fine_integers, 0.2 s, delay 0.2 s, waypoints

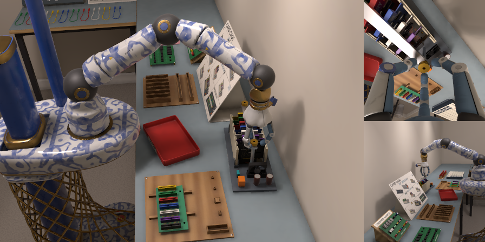R 620 -137 146, 0 0 -100, 21 -98 0, 36, tips 0 -26 146, 22 13 146, -22 13 147. Base. Camera 320 -1063 1003, 5 78 -63, 100 -9 -3
61980,-13723,14584,31242,3282,-68,3573,0,-2611,14649,2219,1274,14642,-2244,1291,14666,0,0,0

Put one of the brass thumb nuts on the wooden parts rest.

61911,-13649,14592,31051,-4228,-83,3571,0,-2635,14656,2245,1296,14653,-2249,1288,14673,43,-46,-1
